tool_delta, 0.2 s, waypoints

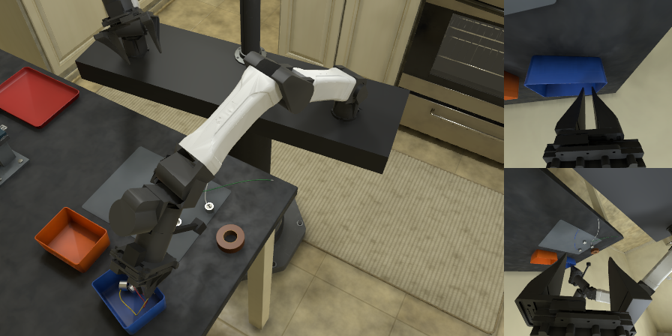R -250 671 849, 32 78 -54, 95 -26 20, 75. L -198 814 345, -38 72 -58, 83 -2 -56, 13. Camera 876, 0 79 61, 100 0 0

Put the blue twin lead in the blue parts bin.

R500500500 L483502470500502500499
